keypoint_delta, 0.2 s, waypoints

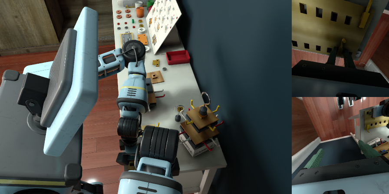R 13 655 266, 0 100 0, -13 0 99, 110. L -89 957 517, 0 100 0, 12 0 -99, 23. Base. Camera 1837, -3 75 66, 100 3 0

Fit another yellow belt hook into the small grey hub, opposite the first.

R500500500 L500500500497501523503500478 B500499500
